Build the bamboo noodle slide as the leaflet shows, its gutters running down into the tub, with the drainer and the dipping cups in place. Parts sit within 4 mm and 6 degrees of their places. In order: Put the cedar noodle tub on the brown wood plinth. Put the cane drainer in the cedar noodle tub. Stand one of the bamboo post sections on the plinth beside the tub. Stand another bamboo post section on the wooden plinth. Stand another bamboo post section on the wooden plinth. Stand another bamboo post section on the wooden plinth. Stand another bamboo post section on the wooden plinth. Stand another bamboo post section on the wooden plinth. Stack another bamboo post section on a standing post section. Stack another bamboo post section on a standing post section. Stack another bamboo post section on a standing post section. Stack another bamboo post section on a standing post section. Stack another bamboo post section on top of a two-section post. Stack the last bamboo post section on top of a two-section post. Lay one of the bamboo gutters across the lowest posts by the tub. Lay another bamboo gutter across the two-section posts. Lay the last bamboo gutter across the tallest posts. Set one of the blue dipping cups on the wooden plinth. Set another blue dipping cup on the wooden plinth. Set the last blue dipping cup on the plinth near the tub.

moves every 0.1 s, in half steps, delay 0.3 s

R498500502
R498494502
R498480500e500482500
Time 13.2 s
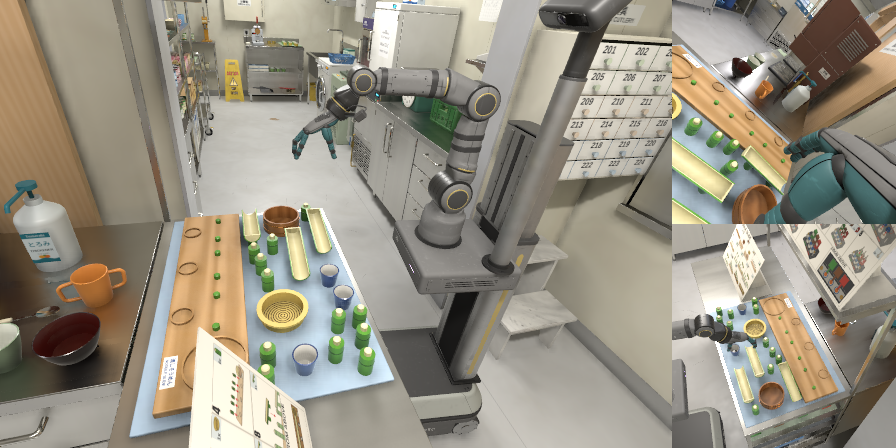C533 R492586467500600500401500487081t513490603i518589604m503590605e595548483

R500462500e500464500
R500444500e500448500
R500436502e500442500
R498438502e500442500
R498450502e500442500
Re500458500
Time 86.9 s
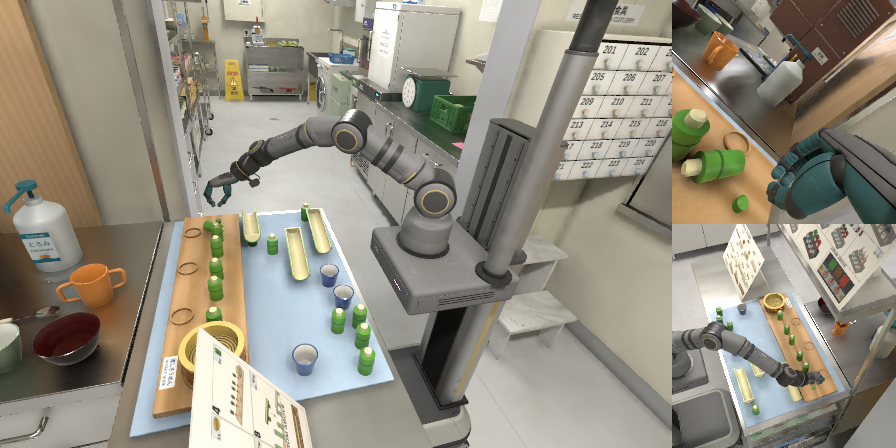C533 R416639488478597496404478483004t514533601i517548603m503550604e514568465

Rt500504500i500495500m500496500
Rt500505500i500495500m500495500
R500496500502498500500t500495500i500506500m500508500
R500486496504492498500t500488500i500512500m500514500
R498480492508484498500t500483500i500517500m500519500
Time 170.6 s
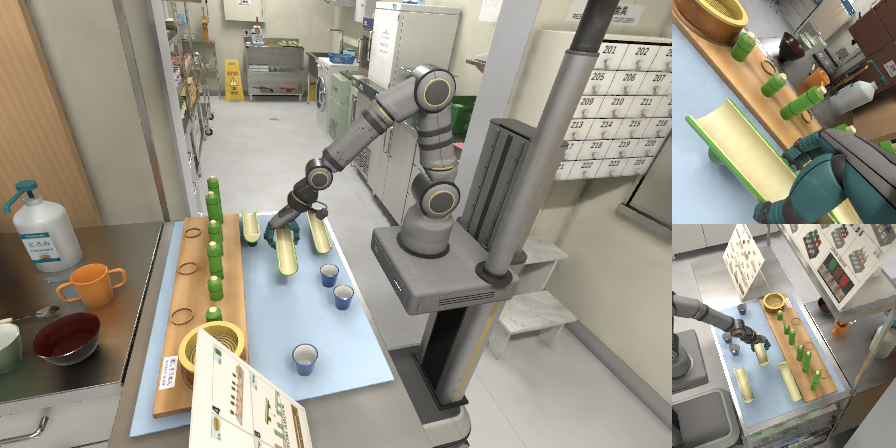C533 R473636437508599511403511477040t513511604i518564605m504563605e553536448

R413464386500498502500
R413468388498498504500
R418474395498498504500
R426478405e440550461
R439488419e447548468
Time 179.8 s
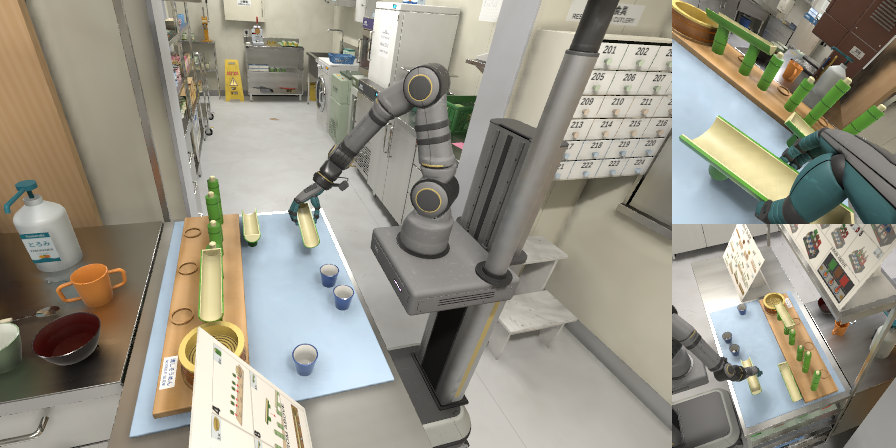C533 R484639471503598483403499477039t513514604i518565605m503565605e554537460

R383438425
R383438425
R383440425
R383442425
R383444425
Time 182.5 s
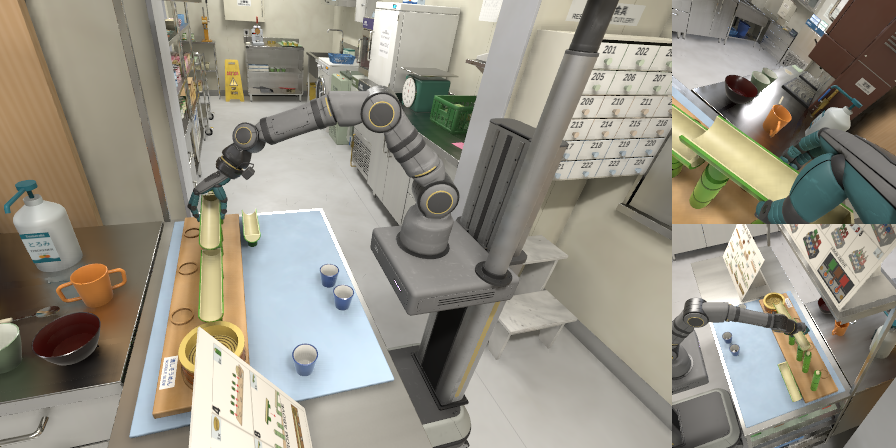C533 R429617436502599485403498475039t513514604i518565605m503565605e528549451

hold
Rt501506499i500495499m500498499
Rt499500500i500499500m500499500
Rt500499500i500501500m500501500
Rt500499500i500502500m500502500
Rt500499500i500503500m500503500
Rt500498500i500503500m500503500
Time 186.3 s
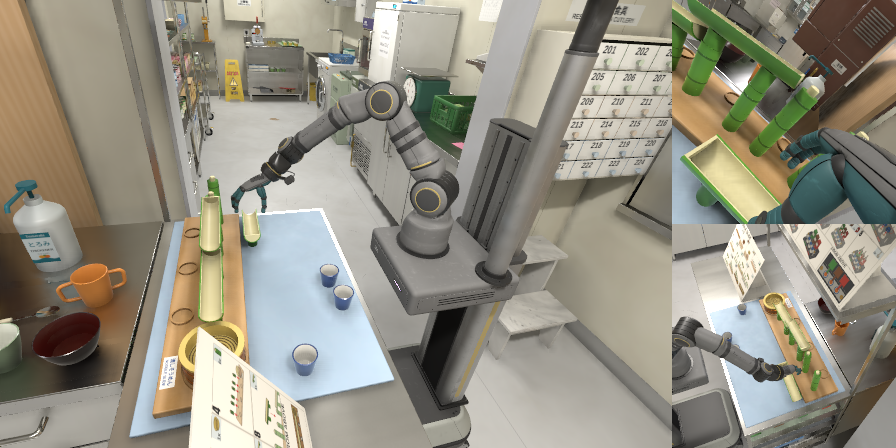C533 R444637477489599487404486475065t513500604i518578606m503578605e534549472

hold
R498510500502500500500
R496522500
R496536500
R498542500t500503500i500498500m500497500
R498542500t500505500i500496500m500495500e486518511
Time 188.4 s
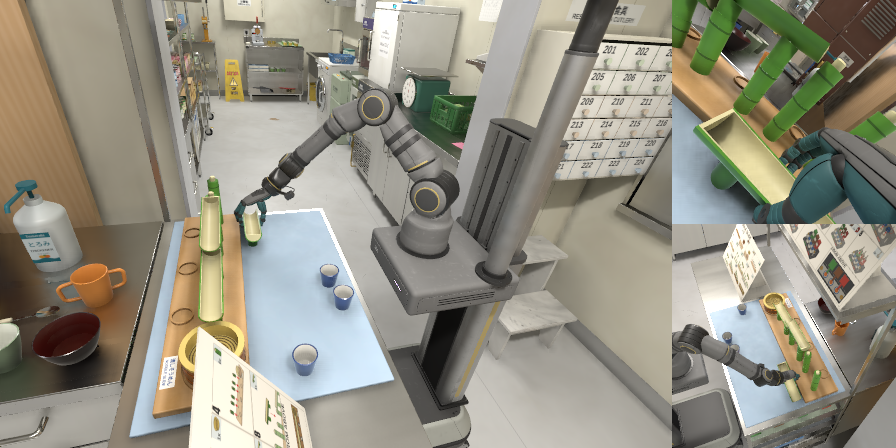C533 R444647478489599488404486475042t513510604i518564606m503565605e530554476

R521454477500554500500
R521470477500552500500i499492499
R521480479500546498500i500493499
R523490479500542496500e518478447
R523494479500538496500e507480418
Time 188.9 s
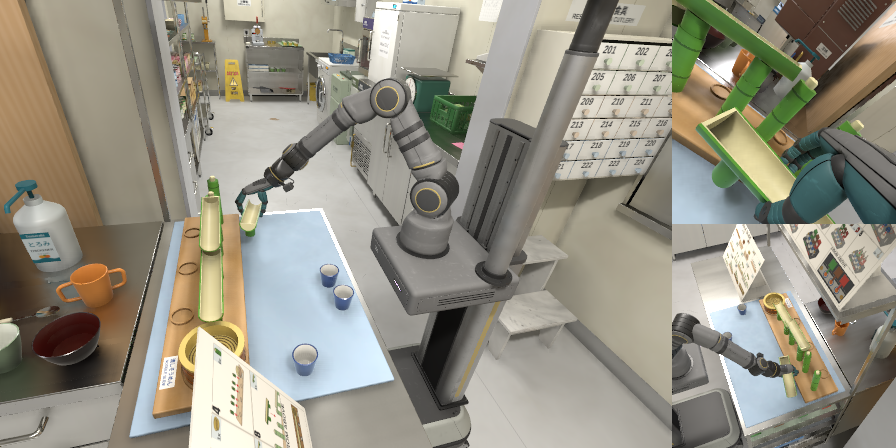C533 R445637475486599491401486496039t513512604i518564605m503564605e537546468

R521496477500538498500e502484396
R519494479500538500500e502490392
R519492477500540500500e507498390
R523492475500542500500
R525494471500546500500
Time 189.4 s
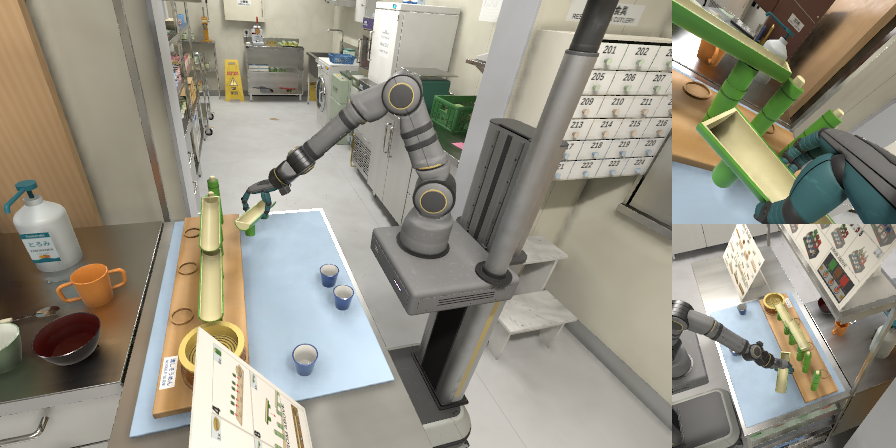C533 R450635471486599495404488525039t513512604i518564605m503564605e541541457

R529496465500552502500e521516389
R534500461502556500500e524520395
R536502455502560500500e526520411
R540506452500562500500e525518431
R546512450500562500500e520514449
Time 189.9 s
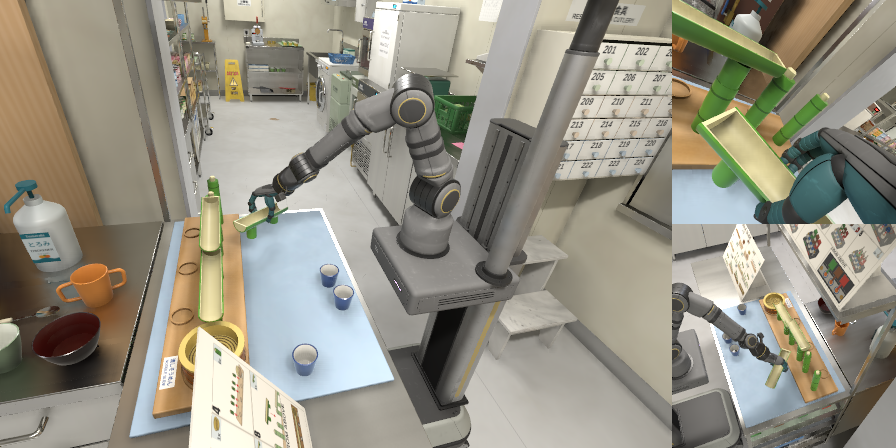C533 R455634466485599498415488552039t513512604i518564605m503564605e542541437

R550518446500562500500e516512461
R557524438500562500500e511510470
R563530431500560500500e505510478
R569538425500552498500e503510480
R569544427500542498500e503512476
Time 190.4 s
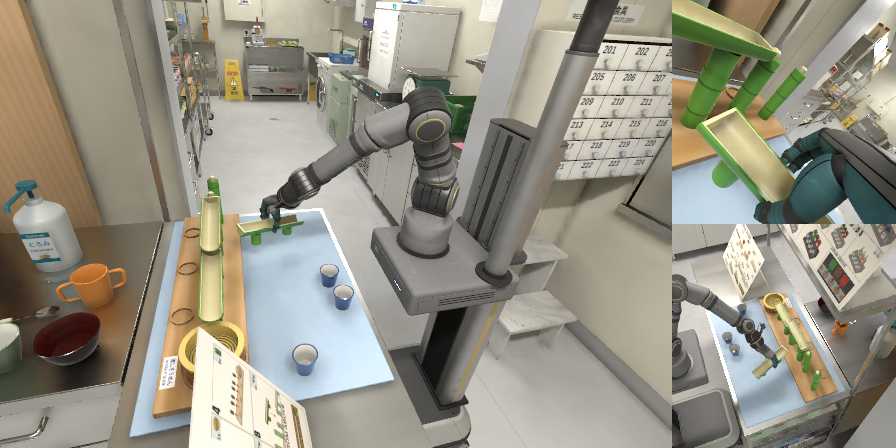C533 R463636457486599504443488581039t513512604i518564605m503564605e547544423

R554550444500528498500e495516478
R536554463e485520481
R517542483t499513498e482516489
R506526494e486510495
hold
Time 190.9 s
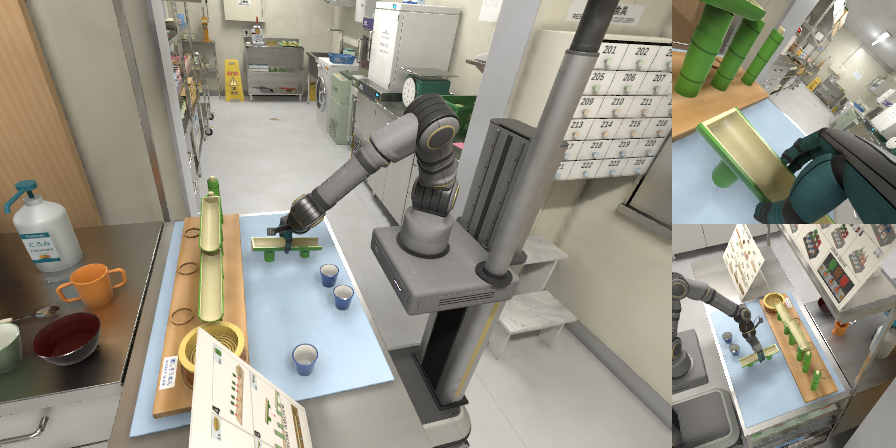C533 R476644443488599509474488596039t513512604i518564605m503564605e548547417

hold
hold
Rt500510499i500494499m500496499
Rt500504500i500498500m500498500
Rt500499500i500501500m500501500
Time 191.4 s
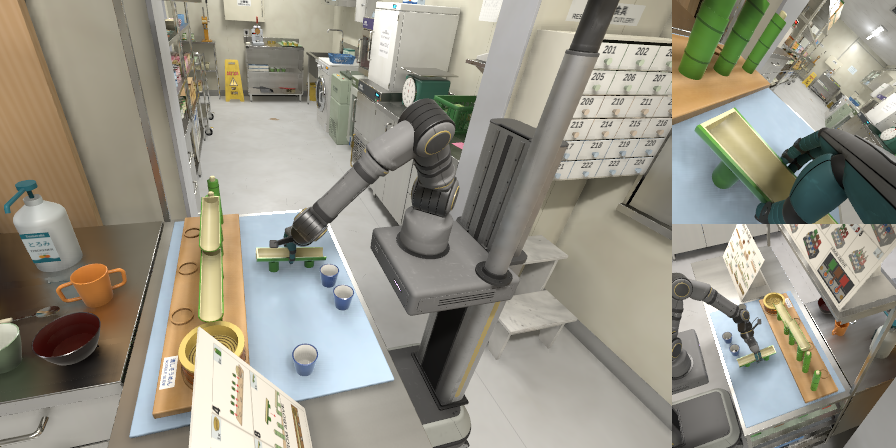C533 R477648442488599509475489596041t512512604i518565605m503565605e546548417

Rt500499500i500501500m500501500
Rt500498500i500502500m500502500
Rt500498500i500502500m500502500
Rt500495500i500506500m500505500
Rt500490500i500510500m500510500
Rt500492500i500510500m500510500
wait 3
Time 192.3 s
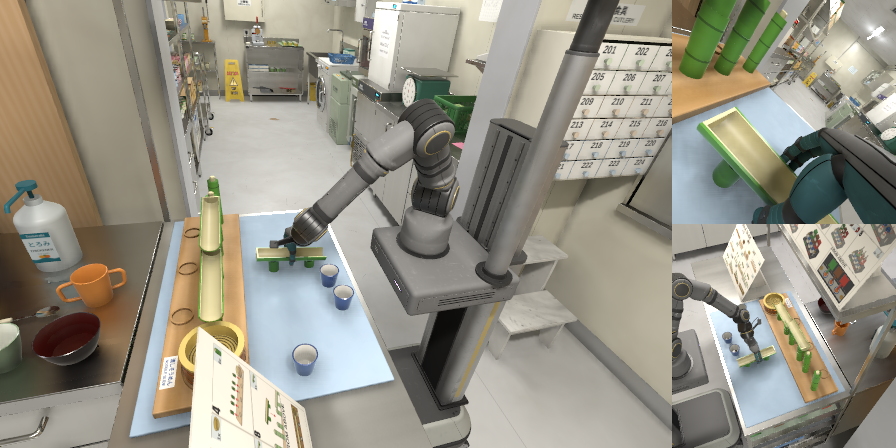C533 R477648442488599509475489596057t512504604i518573605m503573605e546549417

hold
hold
R500498500
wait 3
R498480502t500499500
R496460502500498500500
R486446499500488498500
R476446499502474494500
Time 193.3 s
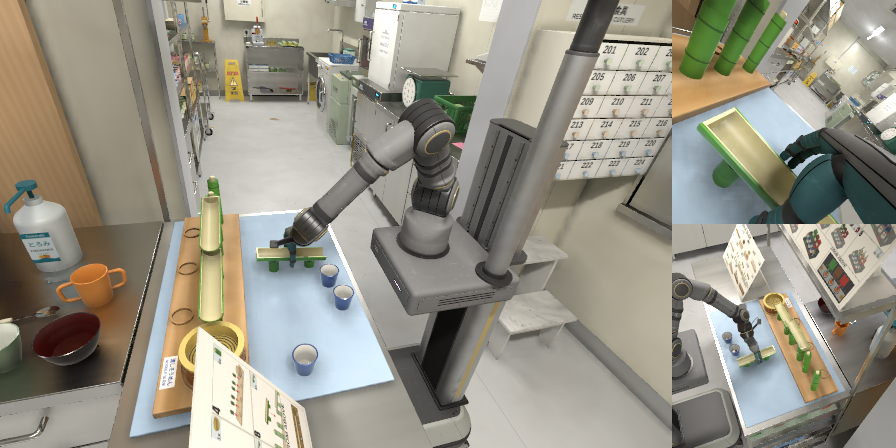C533 R477648442488599509475489596064t512501604i518578605m503578605e546548417

R468458497504458490500
R466470499509444486500
R470482499511434486500
R474488499511430486500
R478492497511428486500e513486523
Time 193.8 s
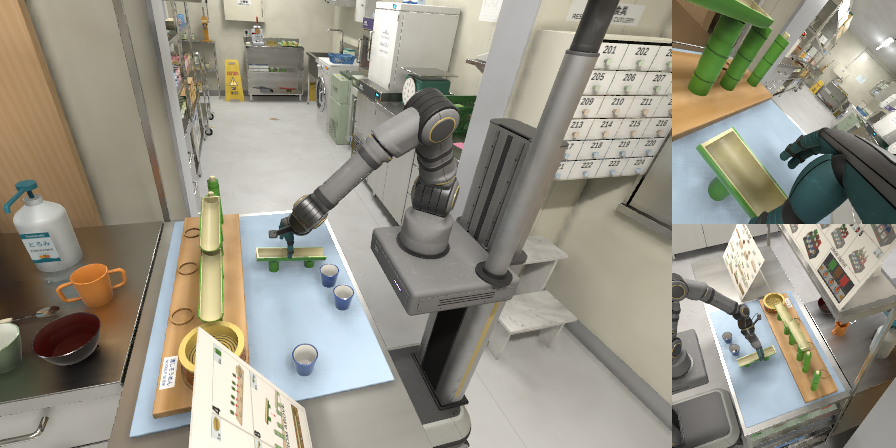C533 R475640441490599508465489593065t512500604i518578605m503578605e549544422

R480494497512430489500
R482496497514430491500
R486496497514430491500
R492496500516428493500
R498496500516428495500
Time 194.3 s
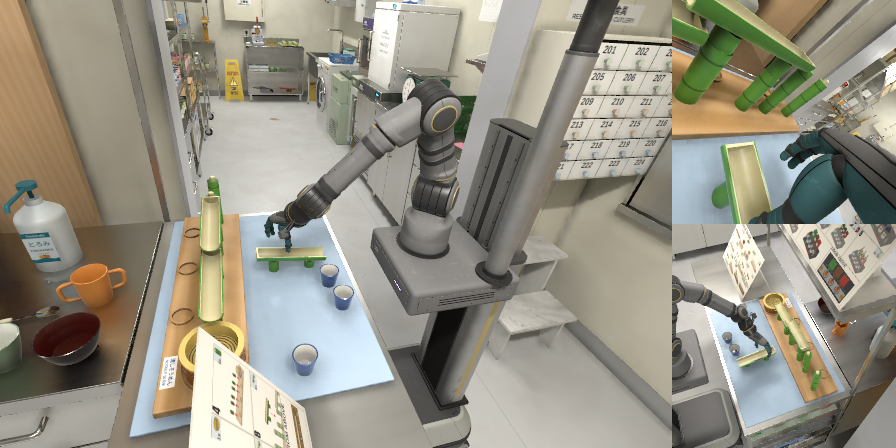C533 R470637441495599512426488567065t512500604i518578605m503578605e551541427

R506498500516428497500
R512500498516430497500
R516504501518430497500
R516504501518430499500
R514504501518428501500
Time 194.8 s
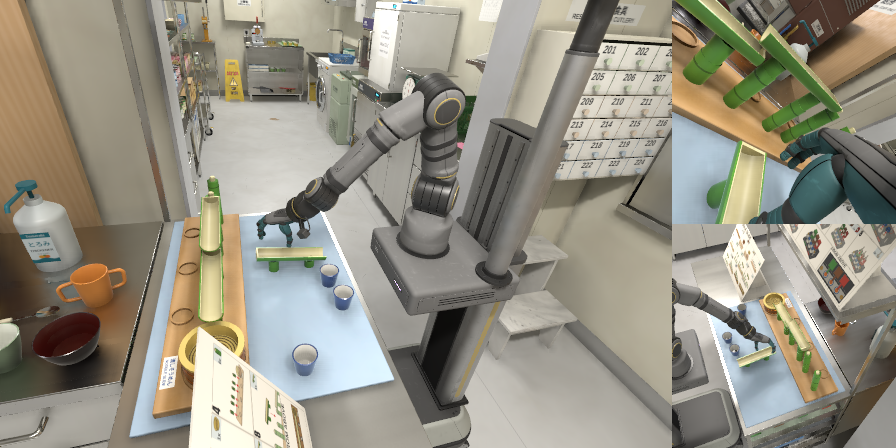C533 R468636441490597521403486518065t512500604i518578605m503578605e555538433

R514502501516428505500
R514500501516428507500
R514500499516428507500
R514500499516426509500
R516502499514426509500
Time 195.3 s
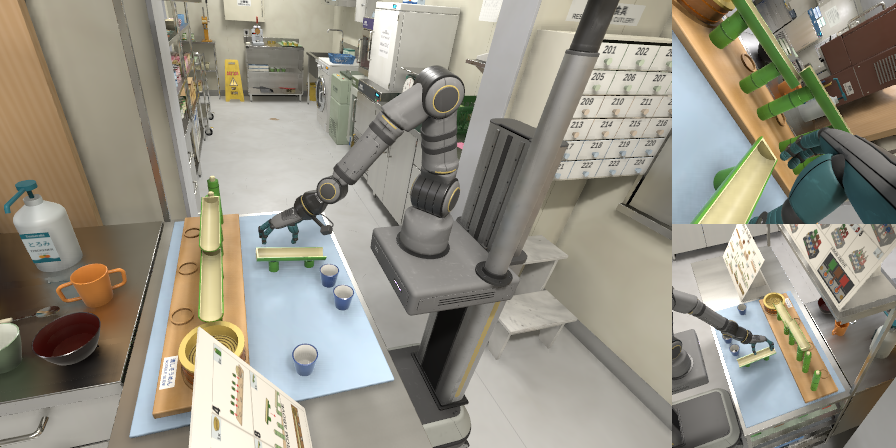C533 R470637441481595525404487475065t512500604i518578605m503578605e555536442

R516504501512426510500
R516506501512428510500
R516506501510428510500
R516506503509428512500
R514506505507428514500
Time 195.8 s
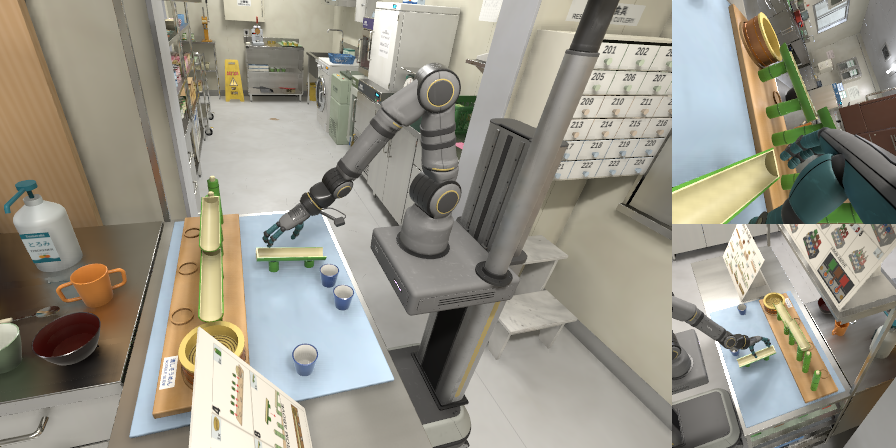C533 R472637441463590522427486433065t512500604i518578605m503578605e556536448

R514506507505428514500
R512506506503428516500
R512506506503428516500
R510506506501432514500
R508506506499438514500
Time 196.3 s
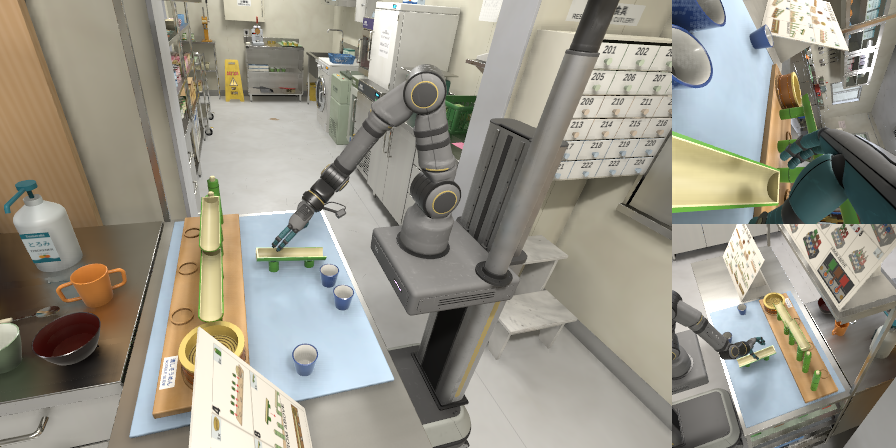C533 R475637441448585505469486406065t512500604i518578605m503578605e549537449

R506506506498450512500
R504504504498460510500
R502502502498474506500
hold
R498500500500494500500
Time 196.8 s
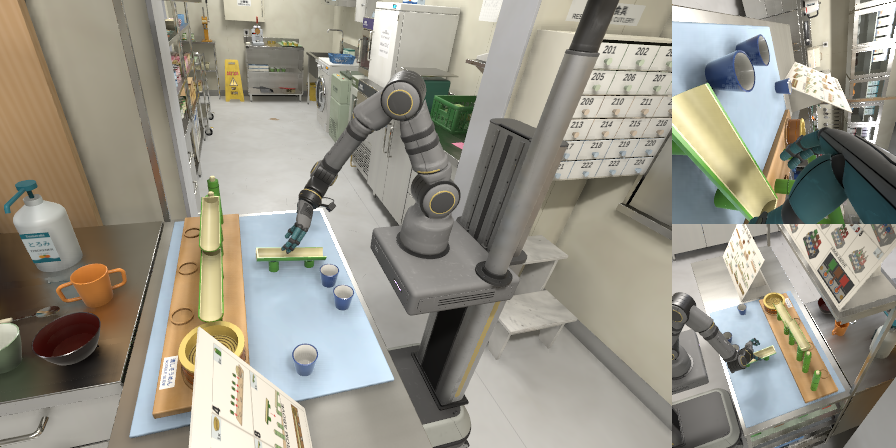C533 R477638442442579479516486402065t512500604i518578605m503578605e538542451

hold
hold
hold
R498510500
R498520500
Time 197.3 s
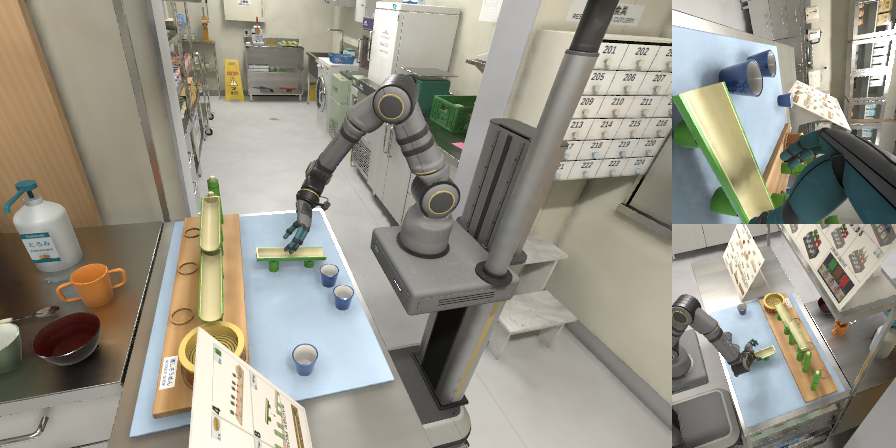C533 R477639441443578474525486404065t512500604i518578605m503578605e536544451

R498532500
R498538502t501504500i500497500m500497500
R498540502t501506500i500495500m500495500
R500536502i500495500
R500528500t500506500i500495500m500495500
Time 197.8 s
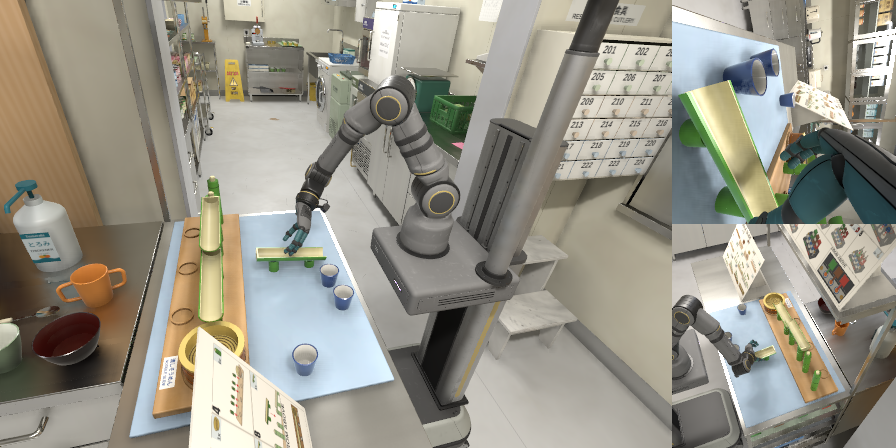C533 R476641441443578474525486404065t512500604i518578605m503578605e534545451

R500520500t500505500i500495500m500495500
Rt500505500i500495500m500495500
Rt500505500i500495500m500495500
Rt500505500i500495500m501500500
R500500500i500495500m500501500
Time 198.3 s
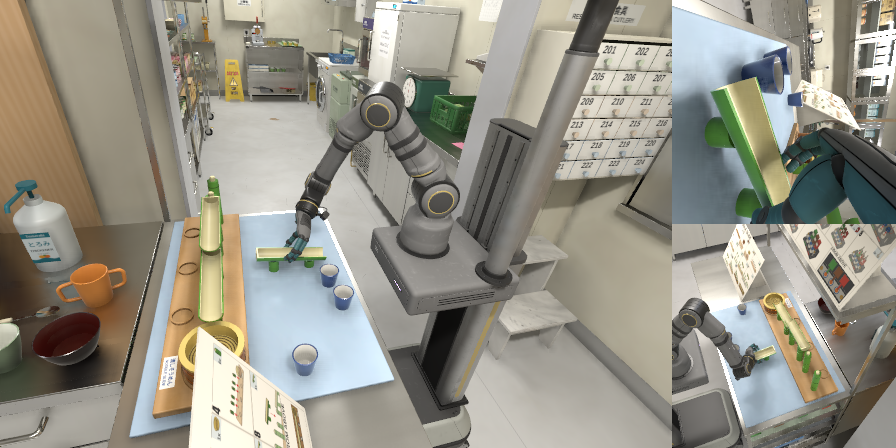C533 R476648442443578474525486404051t513508604i518571605m503571605e529548452

Rt500499500i500495500
Rt500501500i500499500m500499500
R500496500t500507499i500497499m500497499
R496480502t501513498i500494499m500495499
R492458504500504500500t501513498i499493499
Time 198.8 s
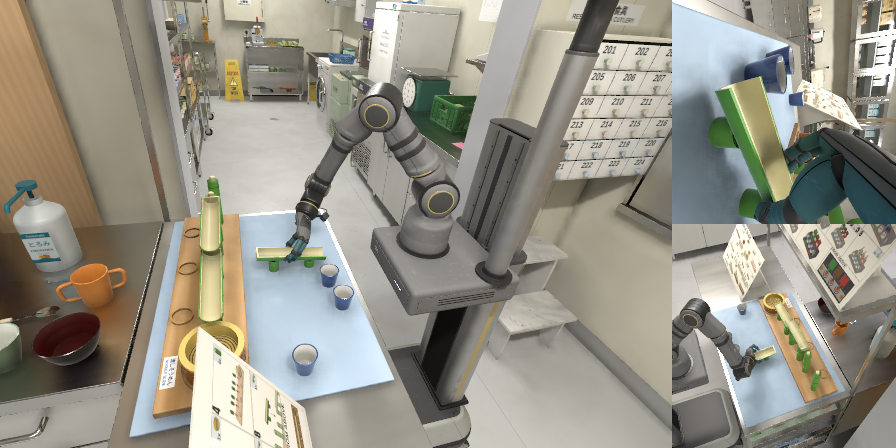C533 R476648442443578474525486404043t513512604i518565605m503569605e528549452

R482434511500514500500i499492499m500495500
R471416517500524500500
R459410524500538500500
R449412530500548500500t500512499i500492499
R441418534500554500500
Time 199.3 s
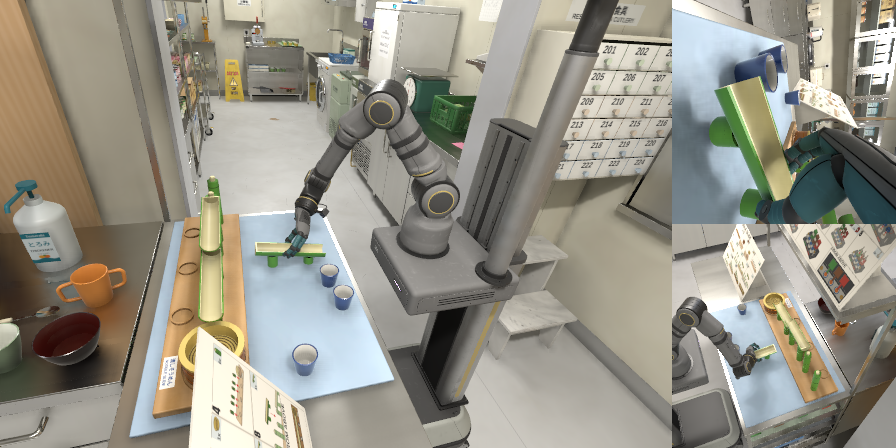C533 R475643442442578475523486404040t513514604i518564605m503568605e532546452

R436422535500558500500
R432426537500558500500
R428430539502560502500
R426432541502558502500
R424436543502558500500
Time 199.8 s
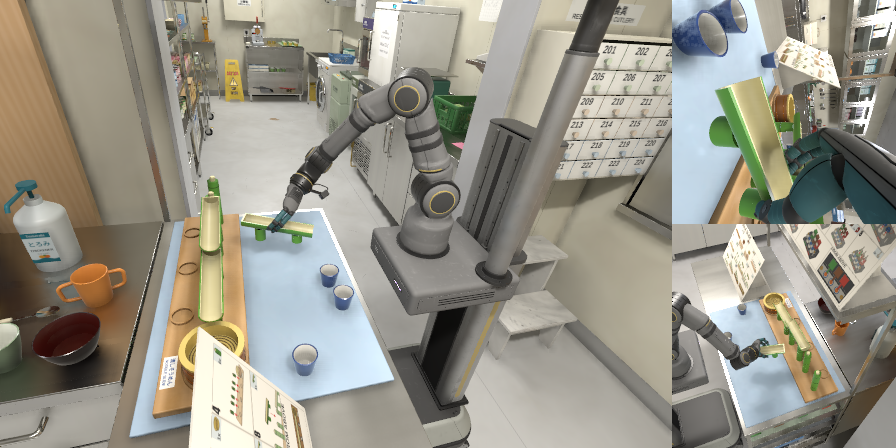C533 R466627448438578494493487401039t513513605i518564605m503567605e545539451

R422438543500560500500
R420440545500560500500
R420444545502560500500
R418446545502558500500
R416448545502558500500
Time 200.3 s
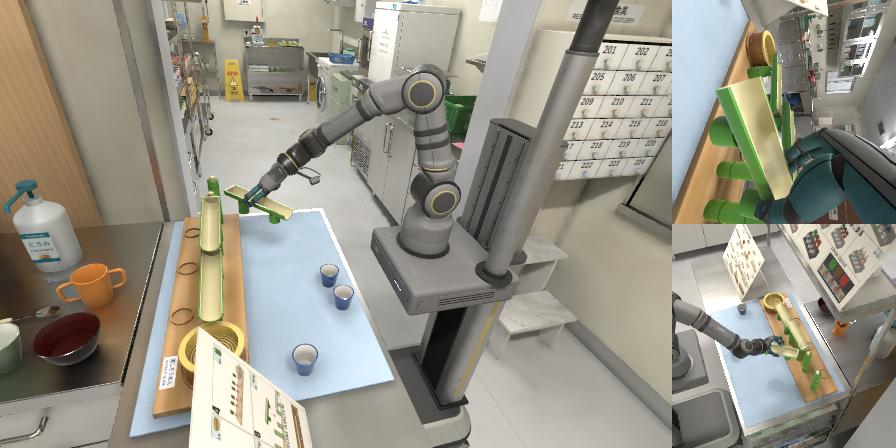C533 R451614457441579519455488411039t513513605i518564605m503567605e551537451

R414450546502560502500
R412452548502560502500
R412456548502558502500
R414462544502554502500
R422470541504550502500
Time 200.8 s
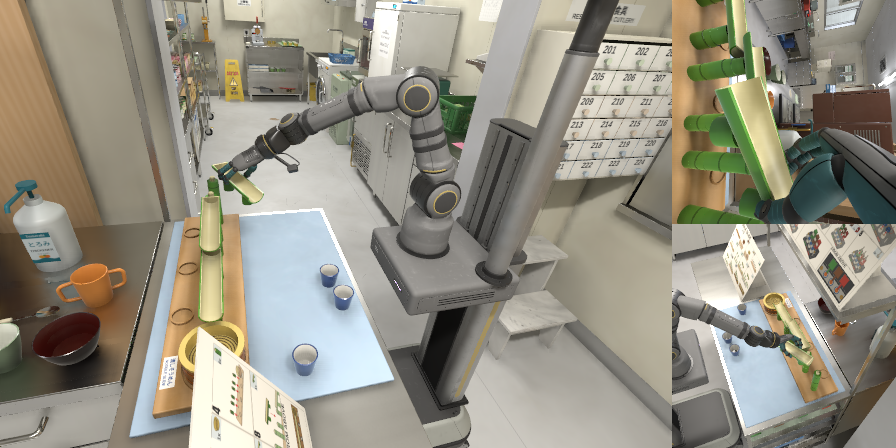C533 R436604467454579541424489436039t513513605i518564605m503567605e546539447

R439488531504540500500t499512498
R455502520504532500500
R474510511
hold
hold
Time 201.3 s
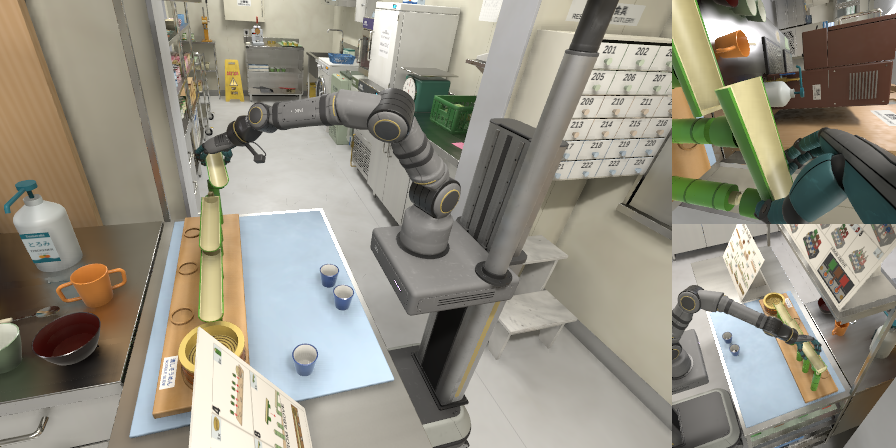C533 R421598476471579554406489467039t513513605i518564605m503567605e530550433

hold
hold
R496510500500504500500
R494520498500506498500
R494526496500506498500
